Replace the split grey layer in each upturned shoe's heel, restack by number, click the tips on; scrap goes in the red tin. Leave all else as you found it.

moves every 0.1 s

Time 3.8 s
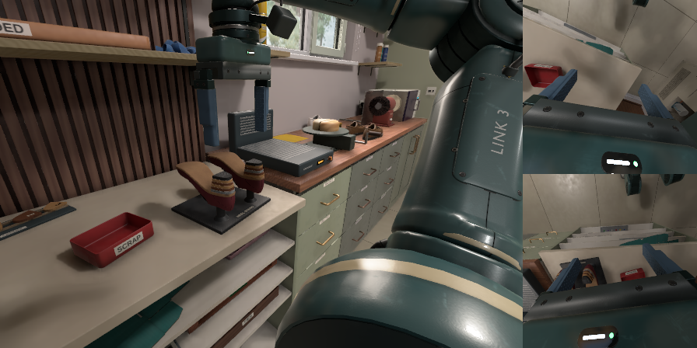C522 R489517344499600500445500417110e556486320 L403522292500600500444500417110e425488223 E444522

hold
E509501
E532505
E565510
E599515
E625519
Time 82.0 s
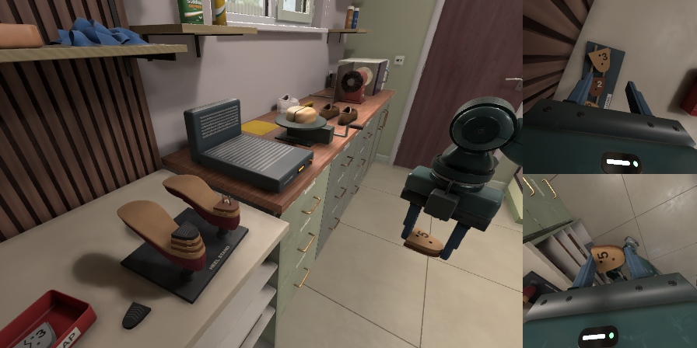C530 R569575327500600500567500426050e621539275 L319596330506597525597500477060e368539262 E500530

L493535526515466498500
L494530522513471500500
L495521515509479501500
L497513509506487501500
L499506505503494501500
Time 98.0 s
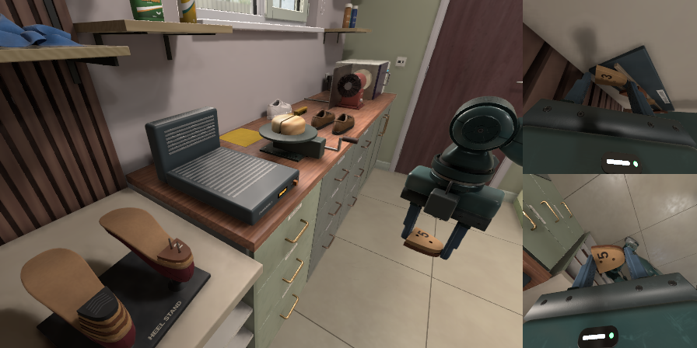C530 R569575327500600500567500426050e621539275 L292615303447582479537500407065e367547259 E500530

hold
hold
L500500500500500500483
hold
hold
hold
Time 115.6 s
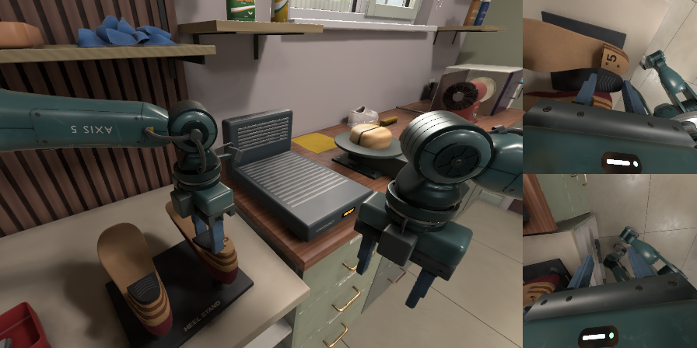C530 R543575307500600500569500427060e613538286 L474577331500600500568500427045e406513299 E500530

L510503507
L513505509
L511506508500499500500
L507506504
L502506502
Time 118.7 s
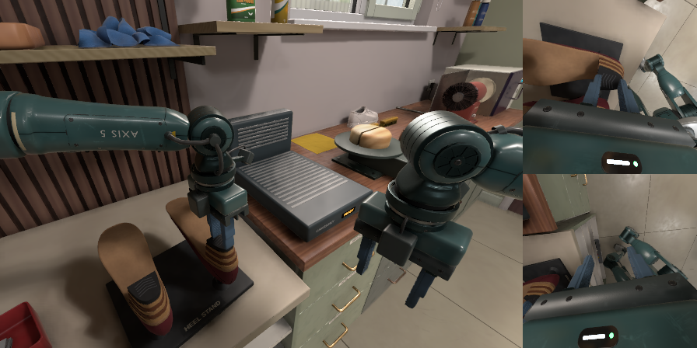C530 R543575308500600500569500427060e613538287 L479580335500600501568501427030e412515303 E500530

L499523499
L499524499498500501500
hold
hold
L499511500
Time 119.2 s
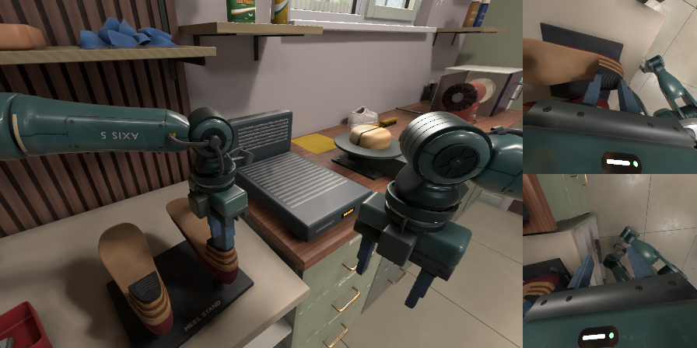C530 R543575308500600500569500427060e613538287 L479580335500600502568501427030e412515303 E500530

L499500500
L500498500e502495499
L500497500500500500523
hold
hold
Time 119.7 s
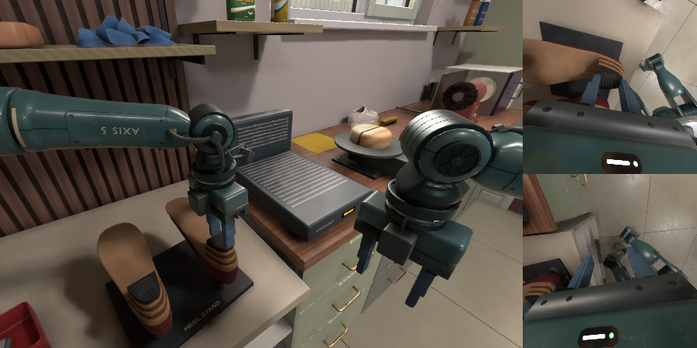C530 R543574308500600500569500427060e613538286 L479579334500600500568500427039e412514302 E500530

hold
hold
hold
hold
L500504500
L500507500
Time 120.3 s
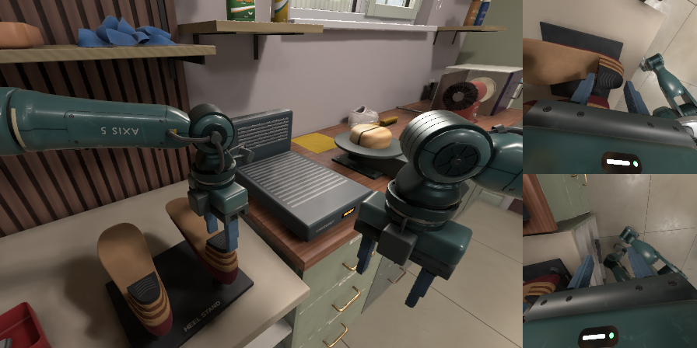C530 R543575308500600500569500427060e613538286 L479580334500600500568500427053e412514302 E500530

L500507500
hold
hold
L500500500500500500484
hold
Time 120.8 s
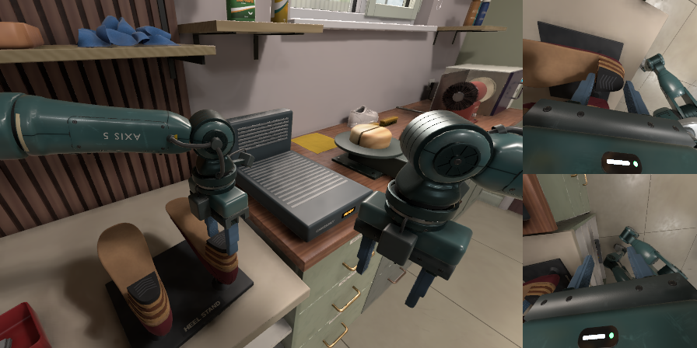C530 R543575308500600500569500427060e613538286 L479582334500600500568500427053e412515302 E500530

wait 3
L500499500
L500498500
hold
hold
L499499500500500500510
L499500500
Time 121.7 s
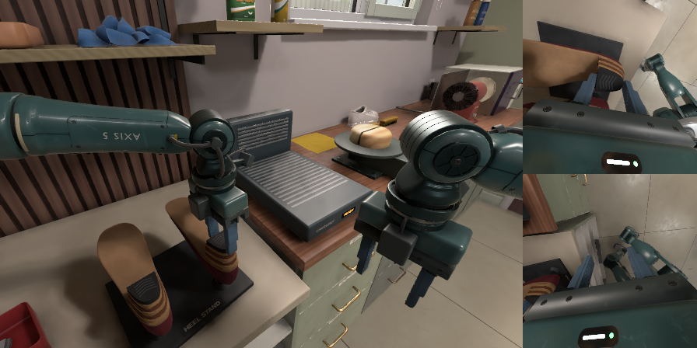C530 R543575308500600500569500427060e613538286 L479581334500600500568500427048e412515302 E500530

hold
hold
L501496500
L500489499
L496483497
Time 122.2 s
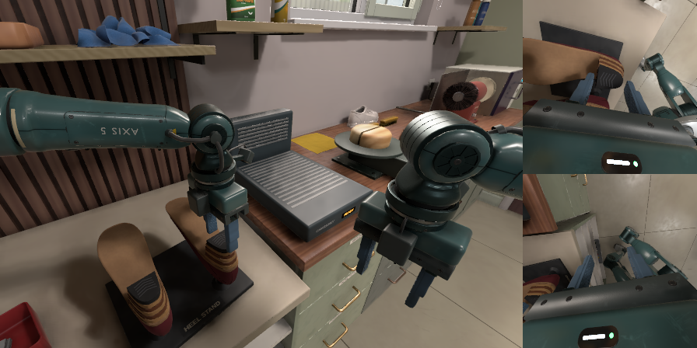C530 R543575308500600500569500427060e613538286 L479579334500600500568500427055e412514302 E500530

L491481492500500500525
L481479483
L472479476
L467481472
L470485475
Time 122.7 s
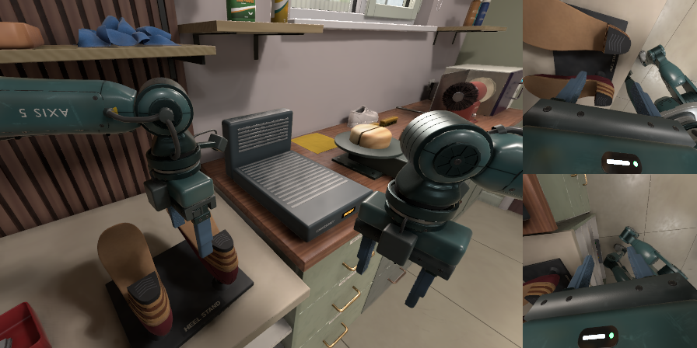C530 R543575308500600500569500427060e613538286 L467568324500600500568500427080e400510294 E500530

R500500500 L478489481
L487493488
L494497494
hold
hold
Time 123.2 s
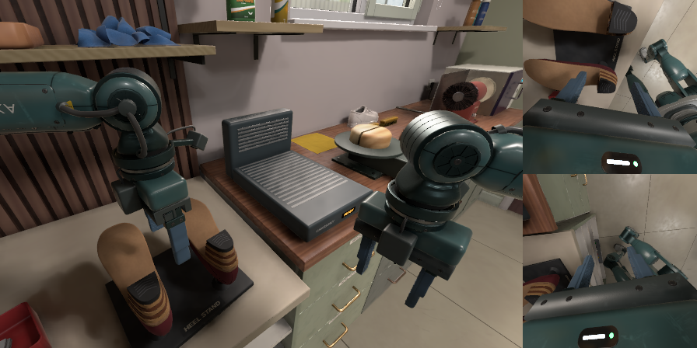C530 R543575308500600500569500427060e613538286 L462566319500600500568500427080e393510288 E500530

hold
hold
hold
hold
hold
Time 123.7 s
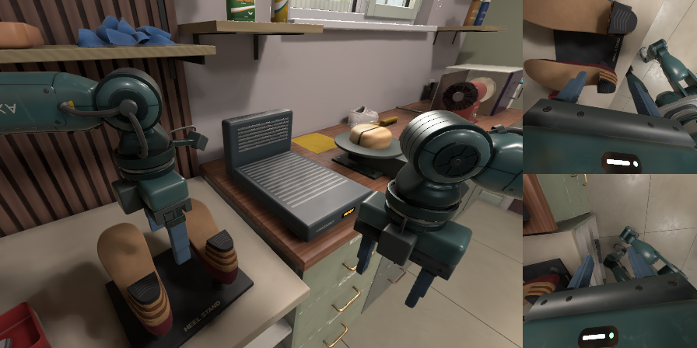C530 R543575308500600500569500427060e613538286 L462566319500600500568500427080e393510288 E500530

hold
hold
hold
hold
hold
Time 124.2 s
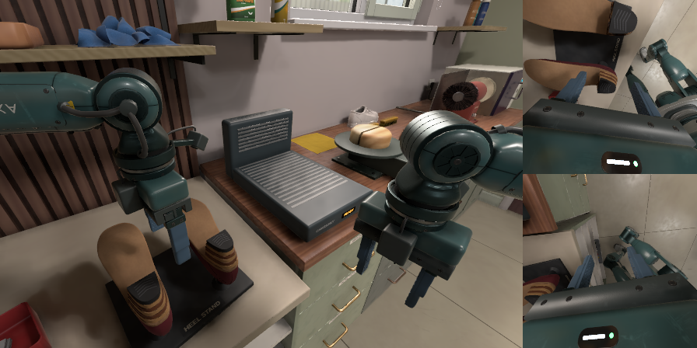C530 R543575308500600500569500427060e613538286 L462566319500600500568500427080e393510288 E500530

done
